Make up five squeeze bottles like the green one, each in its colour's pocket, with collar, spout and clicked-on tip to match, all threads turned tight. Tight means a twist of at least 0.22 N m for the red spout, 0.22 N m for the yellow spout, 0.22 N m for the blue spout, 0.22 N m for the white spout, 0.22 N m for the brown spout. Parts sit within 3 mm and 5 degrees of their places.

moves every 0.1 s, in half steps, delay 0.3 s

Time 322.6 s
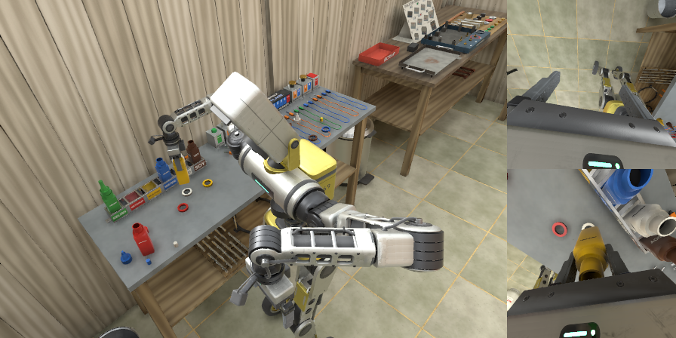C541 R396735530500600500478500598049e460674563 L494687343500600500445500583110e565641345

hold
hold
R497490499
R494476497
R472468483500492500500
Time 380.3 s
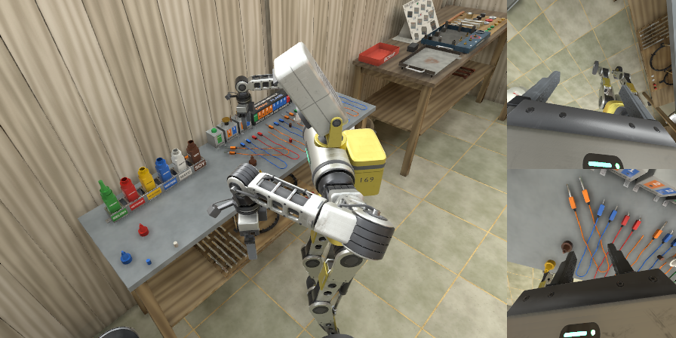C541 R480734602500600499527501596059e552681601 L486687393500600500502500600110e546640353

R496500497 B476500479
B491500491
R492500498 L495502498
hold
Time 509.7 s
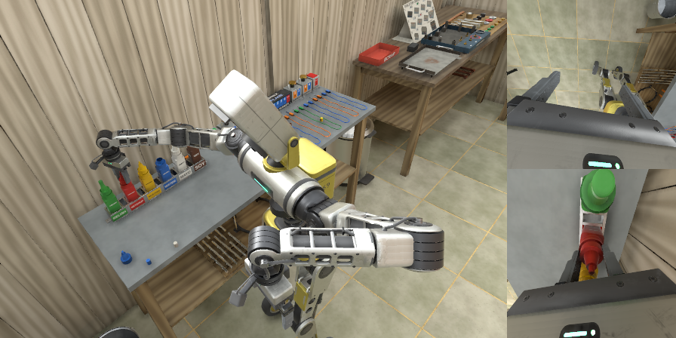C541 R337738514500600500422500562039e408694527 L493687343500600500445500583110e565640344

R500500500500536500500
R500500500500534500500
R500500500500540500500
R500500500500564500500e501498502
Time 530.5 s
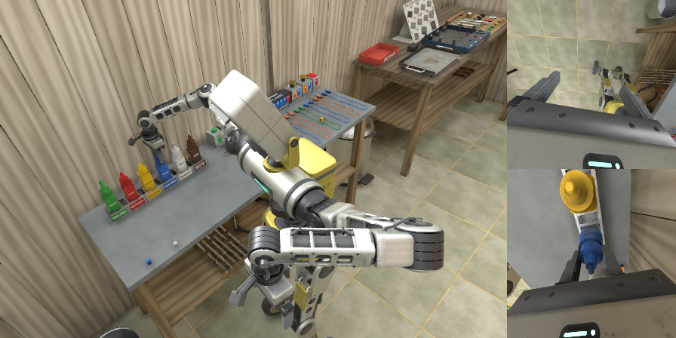C541 R369737544500600499444501583039e439666556 L493687343500600500445500583110e565640344

R499500503500604500500
R501500502501602502500
R501500502503602501500e501504502
R500500500502602499500
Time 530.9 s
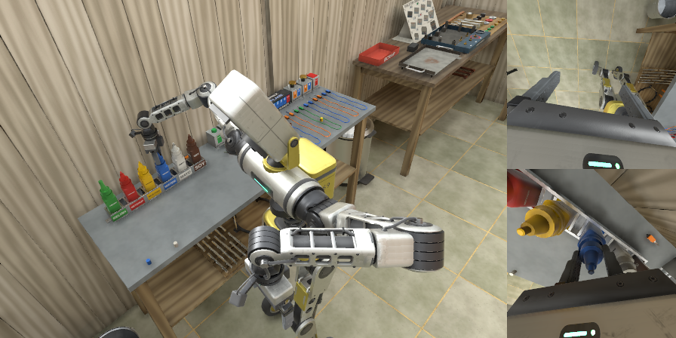C541 R369737544500600499507501600039e438665555 L493687343500600500445500583110e565640344

R501500502502602499500
R501500502502604499500
R501500502502604499500
R501500502502602499500
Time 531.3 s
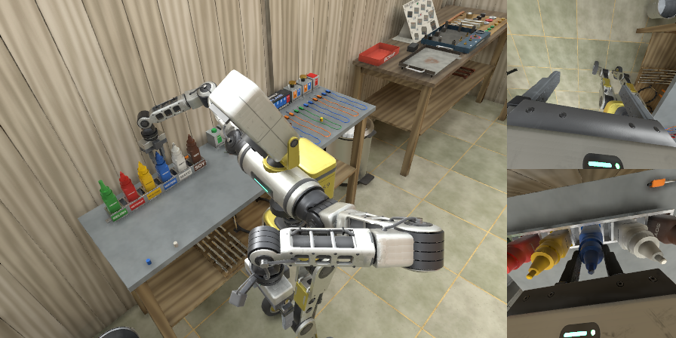C541 R369737544500600499580501561039e439665555 L493687343500600500445500583110e565640344

R501500502502602499500
R501500502502602499500
R503500501502602499500
R502500499502602499500
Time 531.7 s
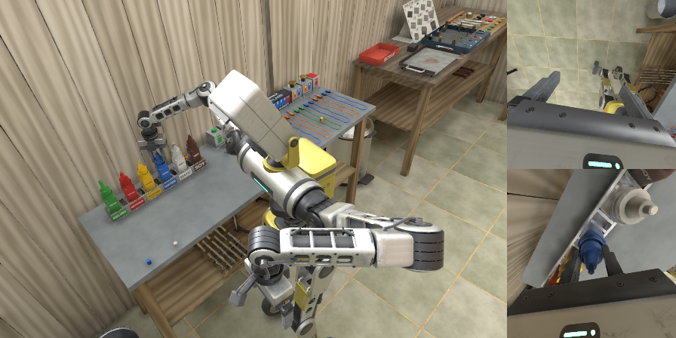C541 R369737544499600499599501489039e439664555 L493687343500600500445500583110e565640344

R502500499501592497500
R500500500499578498500
R503500501500548500500
R502500499500520500511
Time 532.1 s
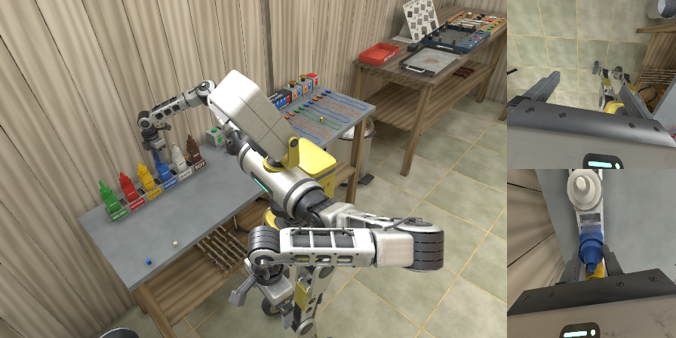C541 R369737544500600500567500426039e438662554 L493687343500600500445500583110e565640344

hold
R500500500499494498500
R500500500499464498500
R500500500500434500500
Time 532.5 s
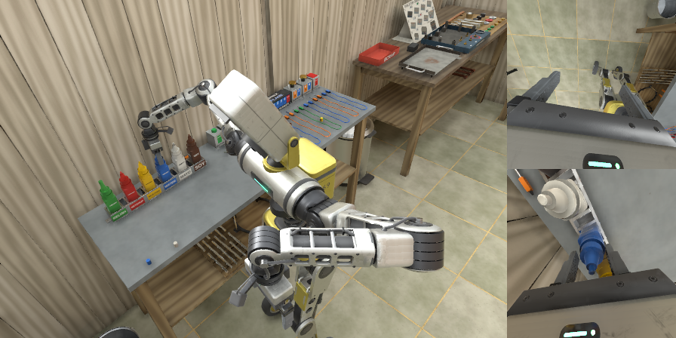C541 R369737544499600500548500412050e438662554 L493687343500600500445500583110e565640344

R500500500500414500500
R500500500500402500500
R500500500500398500500
R500500500500398500500
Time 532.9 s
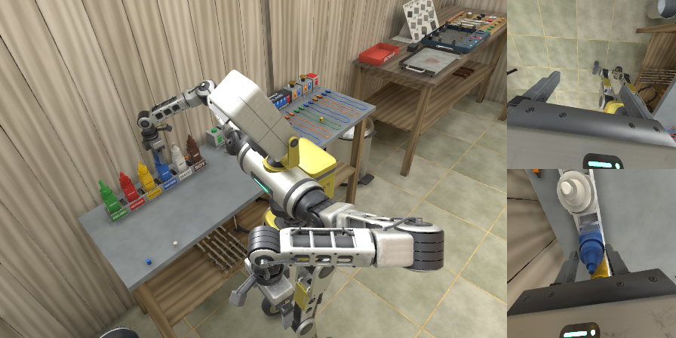C541 R369737544500600500574500433050e438662554 L493687343500600500445500583110e565640344

R500500500500398500500
R500500500500398500500
R500502500500398500500
R500500500499398498500
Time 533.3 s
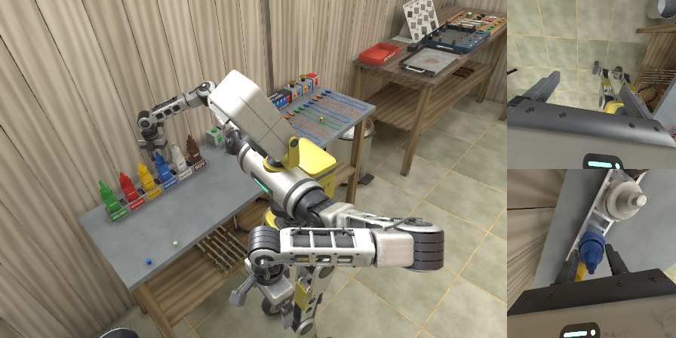C541 R369737544500600500600500502050e438664555 L493687343500600500445500583110e565640344

R500500500499398498500
R500500500500398500500
R500500500500398500500
R500500500500398500500
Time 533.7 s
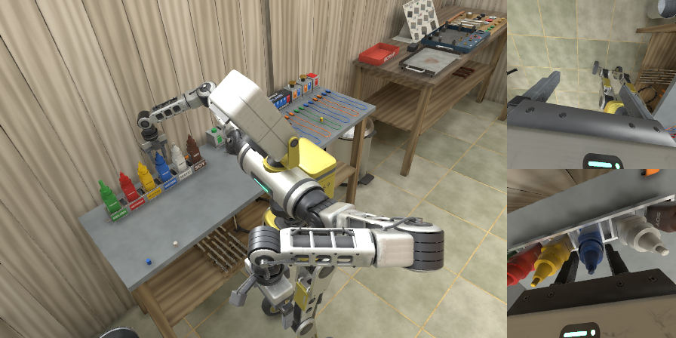C541 R369737544500600500564500576050e438665555 L493687343500600500445500583110e565640344

R500500500500398500500
R500500500500398500500
R500500500500398500500
R500500500500398500500
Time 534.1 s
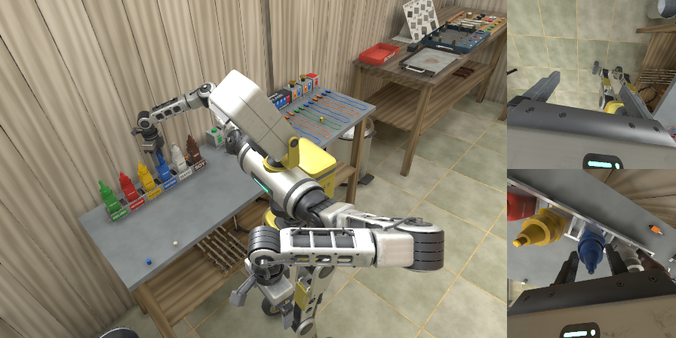C541 R369737544500600500494500600050e439666556 L493687343500600500445500583110e565640344

R500500500500398500500
R500500500499398498500
R500500500499398498500
R500500500500398500500
